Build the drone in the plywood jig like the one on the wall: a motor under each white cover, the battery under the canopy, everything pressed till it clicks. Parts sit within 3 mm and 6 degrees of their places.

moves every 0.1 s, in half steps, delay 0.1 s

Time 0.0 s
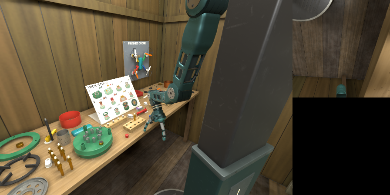C523 R523638430500600500457500590147t500416653i573542653m427542653e541554391

hold
R501498499506504503500t500506500i495497500m505497500
R504494498513508509500t500512500i490494500m510494500
R508488497516518512500t500511500i490494500m510494500
R513480498515530513500t500509500i491495500m509495500
R515474498512540516500t500506500i491495500m509495500
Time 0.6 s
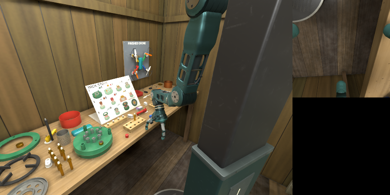C523 R524635429493599511471488595125t500429653i561535653m439535653e546556382

R518468498511548518500t500505500i491495500m509495500
R520464499508554518500t500505500i491495500m509495500
R521464500505556518500t500507500i491495500m509495500
R520464499502556515500t500508500i491495500m509495500
R520462499501558514500t500508500i490494500m510494500
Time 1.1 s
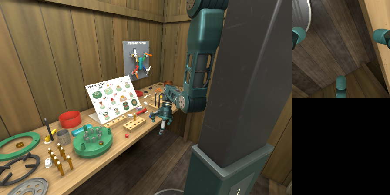C523 R530626429486596523523481595097t500439653i548528653m452528653e550556368

R520462499498558511500t500508500i490494500m510494500
R518464500495556509500t500508500i490494500m510494500
R517468499492550506500t500508500i489494500m511494500
R516472501492544503500t500509500i490494500m510494500
R513478501492538500500t500512500i495497500m505497500
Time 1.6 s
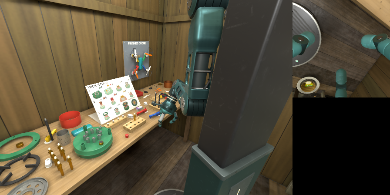C523 R535616429491597524568488573065t500452653i533519653m467519653e549555362

R510482501493530499500t500512500i496498500m504498500
R506488500496518499500
Rt500512496i482490493m518490493
Rt500503500i499499500m501499500
Rt500508498i492496497m508496497
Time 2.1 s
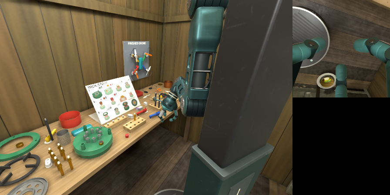C523 R536613429495597522578490562036t500468651i521512650m479512650e549555362

Rt500499502i508504503m492504503
Rt500499501 B504500498
B515500494
B530500489
B543499485
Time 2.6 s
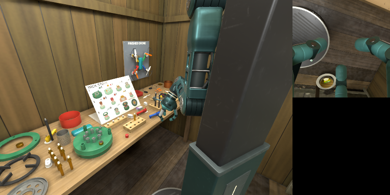C523 R535613434495597523579490561048t500468653i528516653m472516653e546555368

B552499481
B557499480
B557499479
B554499480
B546499483
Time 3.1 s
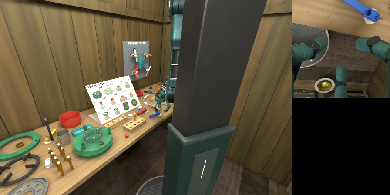C523 R529614465497598522583490555048t500467653i528516653m472516653e536555396

R502498497 B535499488
B521500493
B509500500
B510500509
B522500521
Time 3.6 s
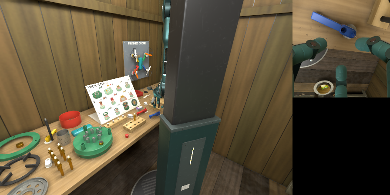C523 R527613476497597522584490554048t500467653i528516653m472516653e532555408

B537501534
B549502545
R492506517 B556502550
B559503551
B556502550
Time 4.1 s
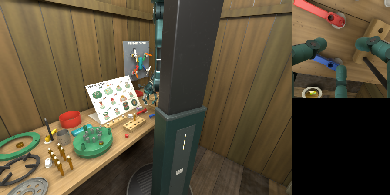C523 R503614498494598521574490567048t500467653i528516653m472516653e520555430

B549502543
B539501535
B527501524
B513500511
hold
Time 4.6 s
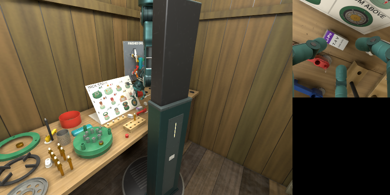C523 R484614510492598520566490575048t500467653i528516653m472516653e510555445

hold
hold
R502500499
hold
hold
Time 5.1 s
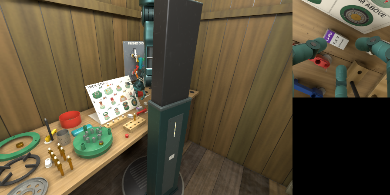C523 R486613509491597521566490575048t500467653i528516653m472516653e510555445

hold
hold
hold
R504516492496500498500
R506534488491500495500
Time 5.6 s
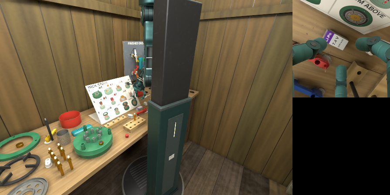C523 R486615508492598519566491575048t500467653i528516653m472516653e510555445

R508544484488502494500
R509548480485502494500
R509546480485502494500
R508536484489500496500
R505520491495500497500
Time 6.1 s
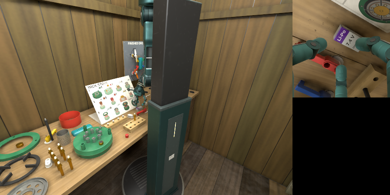C523 R488627503497600507566496575048t500467653i528516653m472516653e509556448

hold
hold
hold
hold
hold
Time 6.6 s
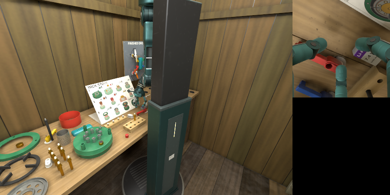C523 R489628503498600507566496575048t500467653i528516653m472516653e509556448

R502486503500508500500
R506470508498516501500
R510472513497526500500
R514480517497534500500
R519490523497544500500
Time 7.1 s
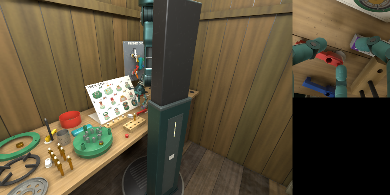C523 R491622506499600505579497561048t500467653i528516653m472516653e509556448

R521496527497552500500
R522500528497554500500
R522500528497556500500
R524500530496556501500
R522502528497552502500
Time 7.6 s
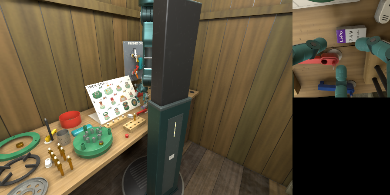C523 R497622513501600502599499514048t500467653i528516653m472516653e508556449

R520508525498546501500
R517514522498540501500
R512524516500530500500
R507530509500518500500
R505520503500508500500
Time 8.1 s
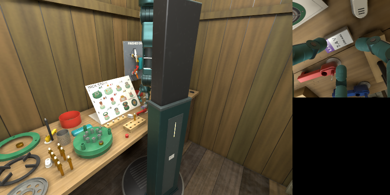C523 R501627518500600500598500481048t500467653i528516653m472516653e508556451

hold
R500502500
hold
hold
R497518500
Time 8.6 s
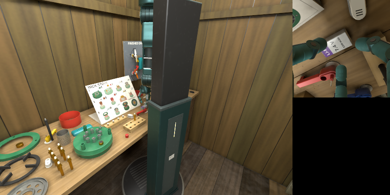C523 R501628519500600500598500480048t500467653i528516653m472516653e508556452

R496538498
R496544498
R500536500502502499500
R501520502
R500506500500500500500
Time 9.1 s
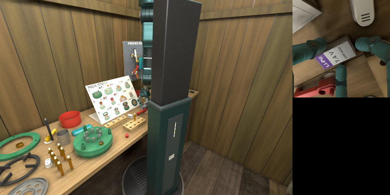C523 R501637518500600500598500479048t500467653i528516653m472516653e508556453

hold
Rt500503500i497498500m503498500
Rt500505500i495497500m505497500
Rt500505500
Rt500505500i495497500m505497500
Rt500505500i495497500m505497500
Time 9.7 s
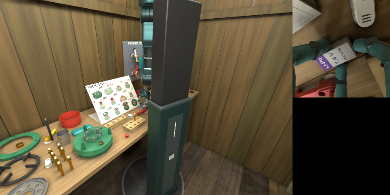C523 R501637518500600500598500479038t500472653i524514653m476514653e508556454

Rt500505500i495497500m505497500
Rt500503499i496498498m504498498
Rt500508496i489494494m511493494
Rt500514493i482490490m518490490
Rt500516492i481489489m520488489
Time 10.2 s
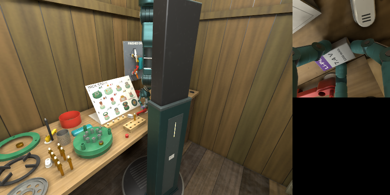C523 R501637518500600500598500479031t500476652i520512652m480512652e508556454

Rt500516493i481489490
hold
Rt500516493m520488489
Rm521488489
Ri481489490m521487488
R500496500
R501478502
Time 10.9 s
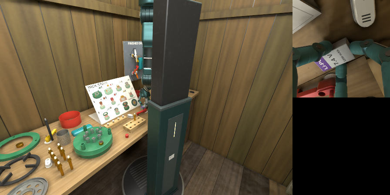C523 R501637518500600500598500479029t500476652i519511651m480512652e508556453

R502456503500504500500
R506434513500510500500
R510420523500516500500
R523410538500528500500
R534404552500542500500
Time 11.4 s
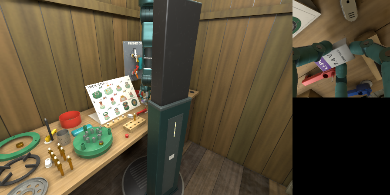C523 R504618523500600500594500467029t500476652i519511651m480512652e508556453

R547410565500552500500
R557422572500558500500
R567438575500562500500t500517492m521487488
R574456571500564500500m520487488
R582474568500564500500m520486488
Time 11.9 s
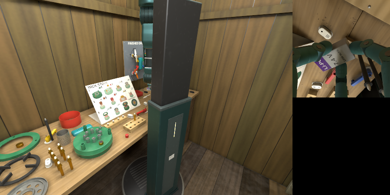C523 R520599542500600500562500422029t500476652i519511651m480512652e512555467

R588488563499562498500m520486489
R593506556499562498500i482489491m520486489
R598526553502562499500m520486489
R597548545502558499500m520486488
R591564535502552499500m520486488
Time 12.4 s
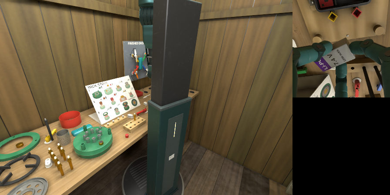C523 R546603558499600500508500400029t500476652i519511652m480512652e520552481

R573572524500542497500m520486488
R552574515500530497500m520486488
R531566506502516499500m520486488
R514554502502508499500m520486488
R504532499m520486488
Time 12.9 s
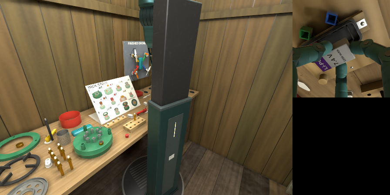C523 R559621562499600500483500401029t500476652i519511652m480512652e526548488

Rm520486488
Rm520486488
Rm520485488
R499502498502500499500m520485488
R500512500510498500500m520485488
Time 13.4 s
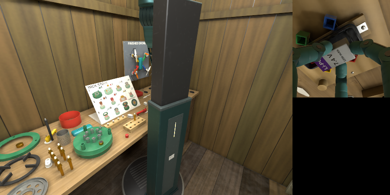C523 R559622562500600501483501402029t500476652i519511652m480512652e526548488

R501520502517496499500m520485488
R502520499513498500500m520485488
R502514499m520485488
R500508500m520485488
R500506500m520485488
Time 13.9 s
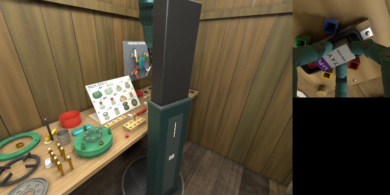C523 R560626562500600509484509402029t500476652i519511652m480512652e526549486

R499504496m520485488
R500502490m519485489
R499504493496500501500m519485489
R500504500488500502500m519485489
R500506503486500501500i483489491m519485489
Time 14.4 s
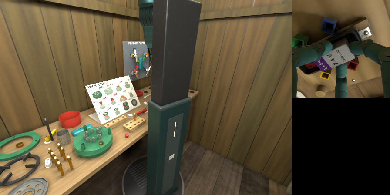C523 R560626562499600506484505401029t500476652i519511652m480511652e526548487

R499506506487500503500i483489491m519485489
R500504503491500502500i483489491m519485489
Ri483489491m519485489
Ri483489491m519484489
Ri483489491m519484488
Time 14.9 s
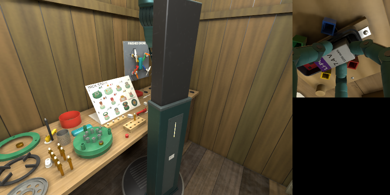C523 R560627562498600500484499401029t500476651i519511652m480512652e528546491

Ri483489491m519484488
R500496500i483489491m519484488
R500486500i483489491m519484488
R498478501i483489491m519484489
R499478498i483489491m519484488
R499484498i483489491m519484488
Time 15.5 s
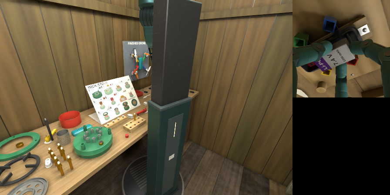C523 R560623562498600499484499401029t500476651i519511652m480512652e527547489

R500494500i483489491m519484488
Ri483489491m519484488
R501500502i483489491m519484488
Ri483489491m519483488
Ri483489491m519483488
